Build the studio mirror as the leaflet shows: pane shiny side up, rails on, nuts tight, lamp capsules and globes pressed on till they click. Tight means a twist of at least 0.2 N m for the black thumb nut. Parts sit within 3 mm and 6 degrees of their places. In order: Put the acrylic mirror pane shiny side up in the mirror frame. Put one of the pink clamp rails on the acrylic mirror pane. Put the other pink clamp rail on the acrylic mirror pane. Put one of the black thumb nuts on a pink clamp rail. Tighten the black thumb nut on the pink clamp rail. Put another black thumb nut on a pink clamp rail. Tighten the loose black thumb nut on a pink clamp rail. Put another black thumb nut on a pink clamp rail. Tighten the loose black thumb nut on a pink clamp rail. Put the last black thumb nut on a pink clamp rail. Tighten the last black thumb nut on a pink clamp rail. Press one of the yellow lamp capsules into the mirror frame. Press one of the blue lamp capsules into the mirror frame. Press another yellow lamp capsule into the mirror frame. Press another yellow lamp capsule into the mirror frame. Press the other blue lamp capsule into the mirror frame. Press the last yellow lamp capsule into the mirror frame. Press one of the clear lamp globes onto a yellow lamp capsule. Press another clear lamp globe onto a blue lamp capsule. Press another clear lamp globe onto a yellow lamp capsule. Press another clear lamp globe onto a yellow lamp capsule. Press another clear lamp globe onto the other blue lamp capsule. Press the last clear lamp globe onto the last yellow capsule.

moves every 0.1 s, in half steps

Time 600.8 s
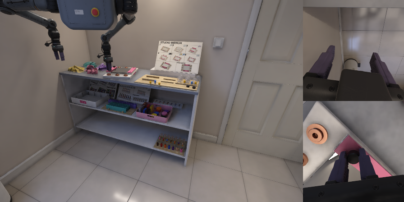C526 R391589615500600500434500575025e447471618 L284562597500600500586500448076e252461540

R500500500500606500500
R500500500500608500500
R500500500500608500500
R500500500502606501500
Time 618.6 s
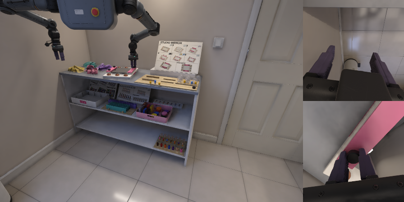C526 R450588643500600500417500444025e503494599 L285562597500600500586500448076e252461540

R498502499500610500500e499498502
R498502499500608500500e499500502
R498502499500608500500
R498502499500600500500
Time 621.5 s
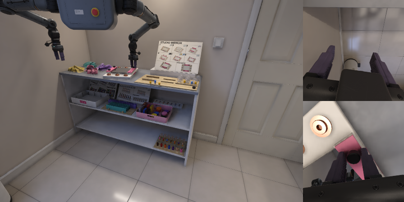C526 R450588643500600500591500458033e501480606 L284562597500600500586500448076e252461540

R500500500500392500500
R500500500500392500500
R500500500500392500500
R500500500500394500500e485470514
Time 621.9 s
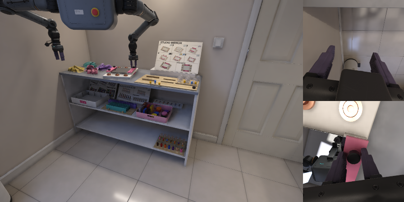C526 R450588643500600500593500538033e498474609 L284562597500600500586500448076e252461540

R500500500500394500500
R500498500500392500500e494488505
R502500501498392499500e501502498
R501500498498392499500
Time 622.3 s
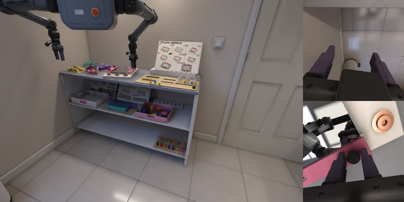C526 R450588643500600500545500589033e496471611 L285562597500600500586500448076e252461540

R500500500500392500500e500500500
R499500502500392500500
R501502498499392502500
R499498502499400502500
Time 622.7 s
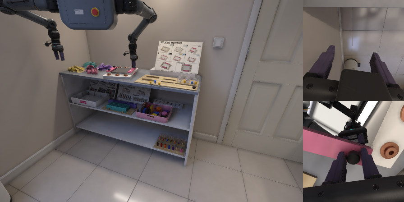C526 R450588643500600500456500590033e495468612 L284562597500600500586500448076e252461540

R502498501500438500500
hold
hold
R500500500500500500467
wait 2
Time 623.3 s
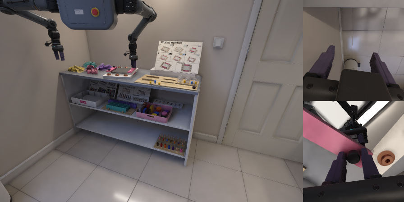C526 R450588643500600500440500580033e494466613 L284562597500600500586500448076e252461540

hold
hold
hold
R500500500500508500500
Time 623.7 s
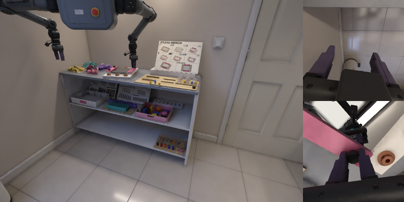C526 R450588643500600500440500580025e494466613 L284562597500600500586500448076e252461540

R500500500500546500500
R500502500500586500500
R500502500500604500500
R500502500500608500500
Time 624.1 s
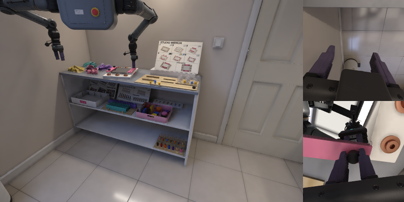C526 R450588643500600500491500600025e496471611 L284562597500600500586500448076e252461540

R500502500500608500500
R500502500500608500500
R500502500500608500500
R500502500500608500500
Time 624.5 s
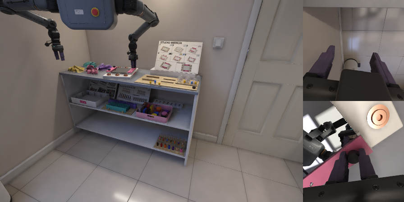C526 R450588643500600500567500575025e500477608 L284562597500600500586500448076e252461540

R500502500500608500500
R500502500500608500500e503522492
R500502500500608500500
R500502500500606500500
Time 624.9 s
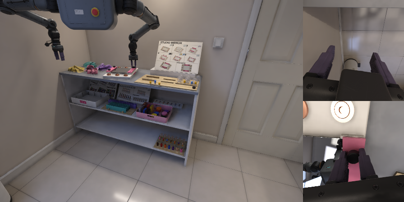C526 R450588643500600500600500502025e501482605 L284562597500600500586500448076e252461540

R500502500500608500500
R500502500500608500500
R500502500500608500500
R500502500500608500500
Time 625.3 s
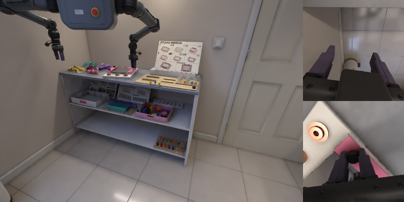C526 R450588643500600500569500428025e502488602 L284562597500600500586500448076e252461540

R500502500500608500500e500516493
R500502500500608500500
R500502500500608500500
R500502500501608498500
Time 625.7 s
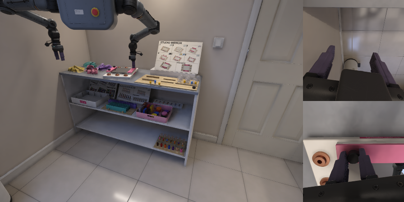C526 R450588643500600500494500400025e503492600 L284562597500600500586500448076e252461540

R500502500501608498500
R500502500500608500500e500512493
R500502500500608500500e500500500
R498502499500608500500
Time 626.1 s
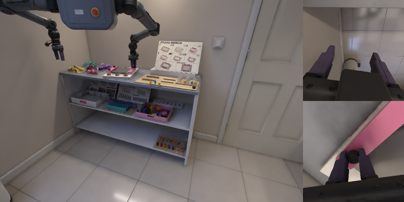C526 R450588643500600500423500436025e502494599 L284562597500600500586500448076e252461540

R498502499500608500500e500500500
R498502499501606498500
R498502499501608498500
R498502499500600500500e497514493
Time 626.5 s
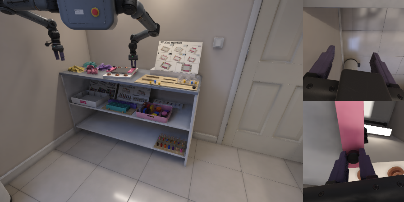C526 R450589643500600500400500503025e502496598 L285562598500600500586500448076e252461540

R498502499500562500500
R498502499500522500500
hold
hold
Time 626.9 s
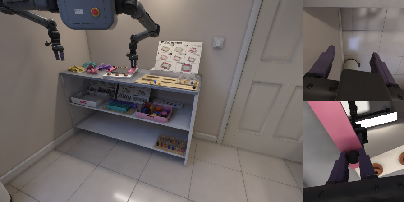C526 R450589643500600500409500541025e502497597 L285562597500600500586500448076e252461540

R498502499500500500510
R498502499500500500508
hold
hold
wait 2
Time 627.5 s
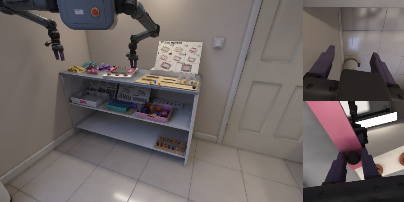C526 R450589643500600500409500541033e502497597 L284562597500600500586500448076e252461540

R500498500500474500500
R500498500500430500500
R500498503500402500500
R502500501500394500500
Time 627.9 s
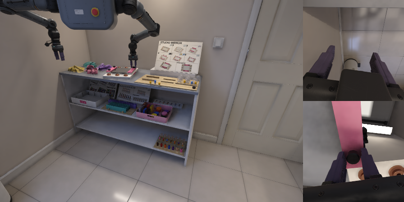C526 R450589643500600500400500497033e503495598 L284562597500600500586500448076e252461540

R500500500498392499500e500476514
R500500500500392500500
R500498500500392500500
R501500498500392500500
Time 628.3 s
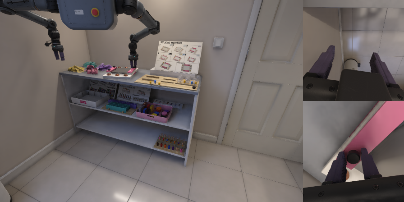C526 R450589643500600500434500425033e503491601 L284562597500600500586500448076e252461540

R500500500500392500500e496478512
R500500500500392500500
R500500500500392500500
R498500499500394500500
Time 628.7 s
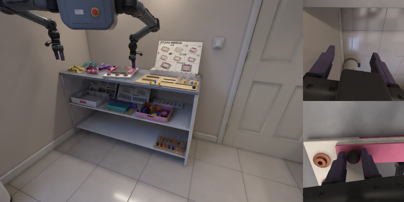C526 R450589643500600500511500401033e502486603 L284562597500600500586500448076e252461540

R499498502500394500500e491474516
R500500500500392500500
R502500501500392500500
R501500498500392500500
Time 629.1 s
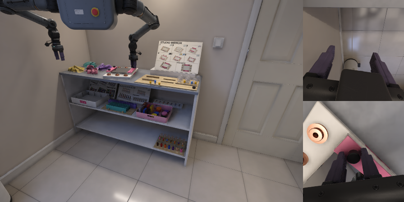C526 R450589643500600500580500440033e501481606 L284562597500600500586500448076e252461540

R499500502500392500500e491472513
R500500500500392500500
R500500500500392500500
R501500498500392500500
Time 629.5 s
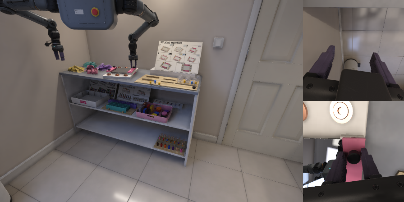C526 R450589643500600500598500518033e499475609 L284562597500600500586500448076e252461540

R500500500500392500500
R500500500500394500500
R500500500500394500500e493484507
R500498500500392500500e499496502
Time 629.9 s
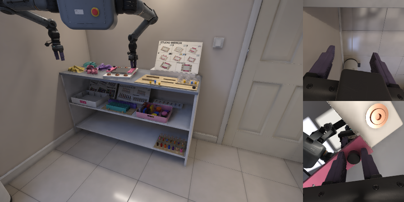C526 R450589643500600500554500584033e497471611 L284562597500600500586500448076e252461540

R500500500498392499500e496500502
R500500500500392500500e500500500
R500500500500392500500
R500500500500392500500
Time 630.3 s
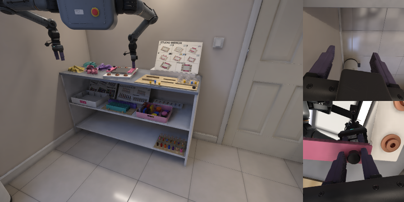C526 R450589642500600500475500597033e496470611 L285562597500600500586500448076e252461540

R499500502500416500500
R500500500500460500500
hold
R500500500
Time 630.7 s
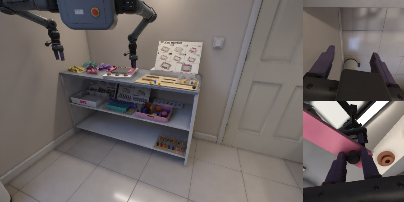C526 R450589643500600501440500580033e494467612 L284562597500600500586500448076e252461540

R500500500500502500467
hold
hold
hold
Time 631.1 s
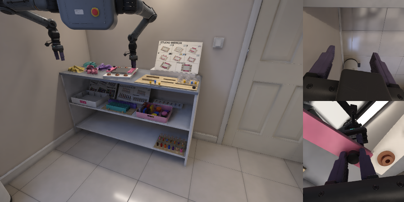C526 R450589643500600501441500581025e494467612 L284562597500600500586500448076e252461540

hold
hold
R500500500500524500500
R500500500500568500500
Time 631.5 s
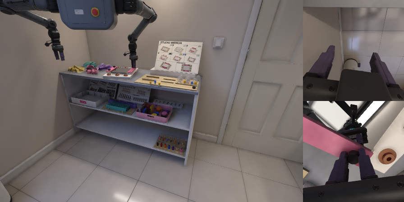C526 R450589643500600500453500588024e495468612 L284562597500600500586500448076e252461540

R500500500500598500500
R500500500500606500500
R500500500500608500500
R500500500500608500500
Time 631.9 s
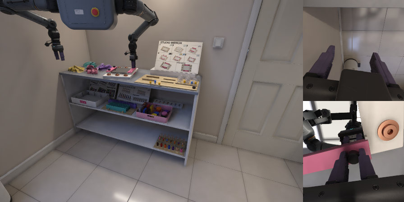C526 R450589643500600500532500595024e498474609 L284562597500600500586500448076e252461540

R500500500500608500500
R500500500500608500500
R500500500500608500500
R500500500500606500500
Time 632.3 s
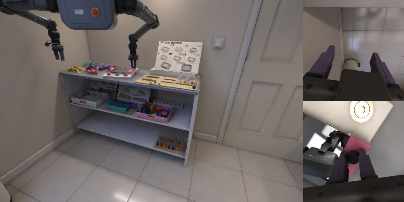C526 R450589643500600500586500550024e500480606 L284562597500600500586500448076e252461540

R500500500500608500500
R498500499501608498500e508516489
R498500499501608498500
R498500499500608500500
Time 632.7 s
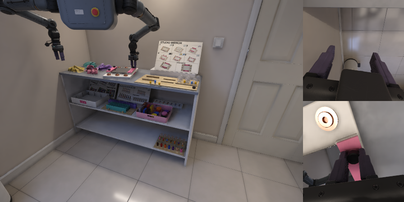C526 R450589643500600500592500461024e502485604 L285562597500600500586500448076e252461540

R498500499500606500500
R498500499500608500500
R498500499500608500500
R498500499500608500500
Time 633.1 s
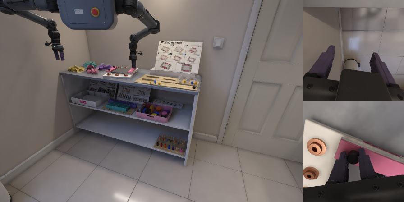C526 R450589643500600500544500410024e502490601 L285562597500600500586500448076e252461540

R498500499500608500500e500516493
R498500499500608500500
R498500499500608500500
R497500500501606498500
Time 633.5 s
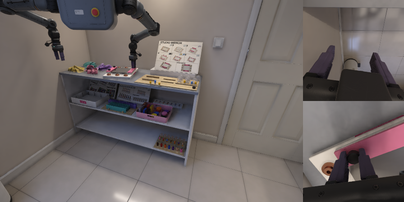C526 R450589643500600500454500411024e503494599 L284562597500600500586500448076e252461540

R497500500501608498500e498502499
R497500500500608500500e499496502
R497500500500606500500e500494503
R497500500501608498500
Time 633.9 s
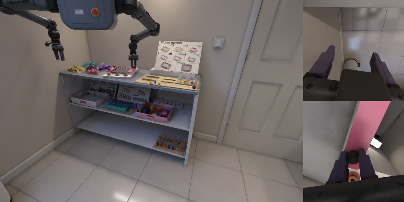C526 R450589643500600500404500472024e502495599 L285562597500600500586500448076e252461540

R499500502501608498500
R499500502501608498500e497514493
R500500500500584500500
R500500500500540500500
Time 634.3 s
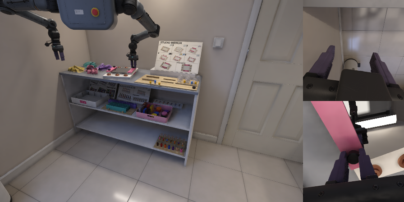C526 R450589643500600500407500536024e502497597 L284562597500600500586500448076e252461540

hold
hold
R500500500500500500510
R500500500500500500508
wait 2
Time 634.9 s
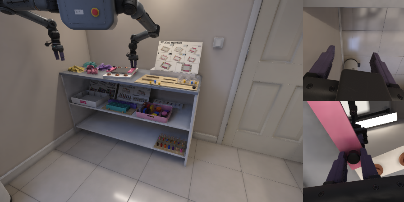C526 R450589643500600500408500540035e502498597 L284562597500600500586500448076e252461540

hold
hold
R500500500500492500500
R500500500500454500500
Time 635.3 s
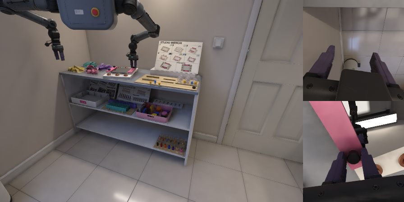C526 R450589643500600500406500534032e502498597 L284562597500600500586500448076e252461540

R500500500500414500500
R500500500500396500500
R499498502500392500500
R500500500500392500500e500476514
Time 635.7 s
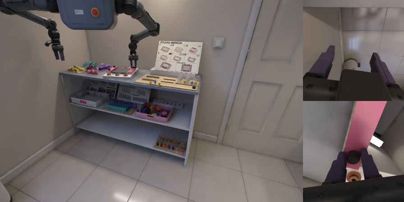C526 R450589643500600500410500457032e502495599 L284562597500600500586500448076e252461540

R500500500500392500500
R502500501500392500500
R500500500500392500500
R500500500500392500500
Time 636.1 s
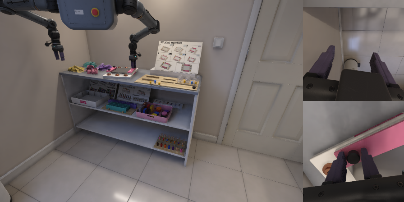C526 R450589643500600500470500405032e502490601 L284562597500600500586500448076e252461540

R500500500500392500500e498474513
R500500500500392500500
R500498500500394500500
R500500500500392500500
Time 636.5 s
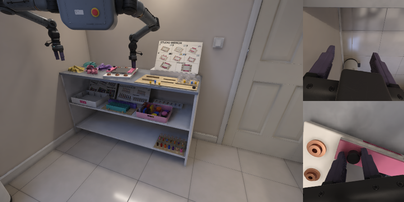C526 R450589643500600500549500413032e502485604 L284562597500600500586500448076e252462540

R500500500500392500500
R500500500500392500500e494472513
R500498500500392500500
R499498502500392500500
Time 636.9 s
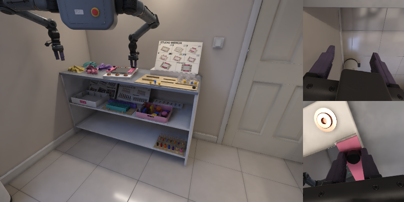C526 R450589643500600500597500477032e500480607 L284562597500600500586500448076e252461540

R500500500500392500500
R500500500500392500500
R500500500499394502500e488470514
R500500500500394500500
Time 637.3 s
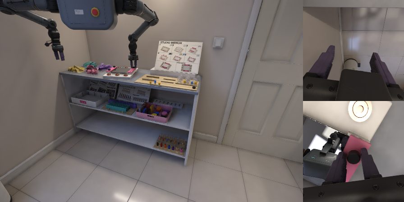C526 R450589643500600500583500555032e498474609 L284562597500600500586500448076e252461540

R500500500500392500500
R500500500500392500500e494490505
R502500501500392500500e500500500
R501500498500392500500e499496502
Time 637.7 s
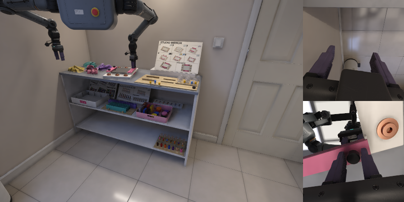C526 R450589643500600500516500599032e496471611 L285562597500600500586500448076e252461540

R500500500500392500500e500500500
R500500500500392500500
R500500500498400499500
R499498502500438500500
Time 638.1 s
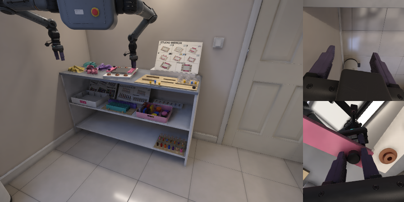C526 R450589643500600500443500582032e495469612 L284562597500600500586500448076e252461540

hold
R503500500500498500500
R500500500498500499467
hold
